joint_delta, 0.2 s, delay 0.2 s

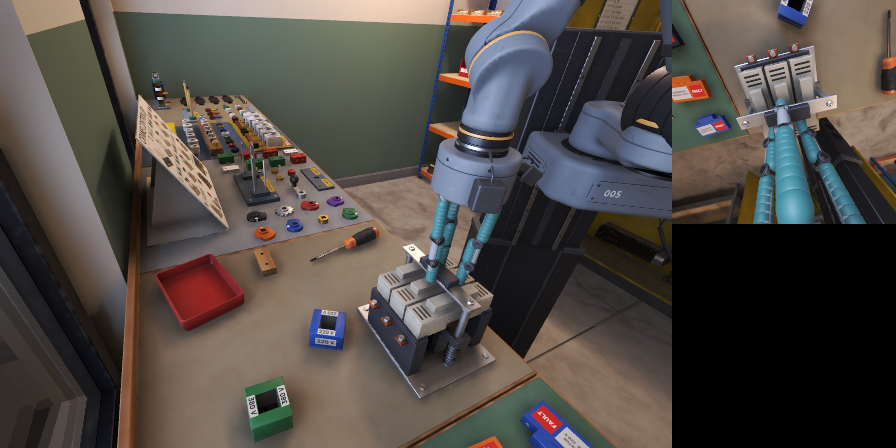R joints 10 64 23 134 -7 26 -55, 285 -287 1010, 0 0 -100, -43 -90 0, 36. Torso joints 881. Base. Camera 712 -408 1345, -83 -11 -54, -16 99 4

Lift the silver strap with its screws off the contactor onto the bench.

R501499494499498508498486 B500500500
